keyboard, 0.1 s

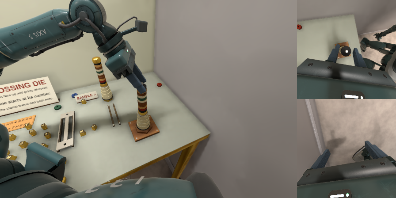R 324 956 -276, -3 98 -19, -83 -13 -54, 110. L -21 218 311, 50 86 0, 1 0 -100, 42. Base. Head 21 42. Camera 1276, 0 67 74, 100 0 0

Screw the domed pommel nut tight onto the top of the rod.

L> a1 r8
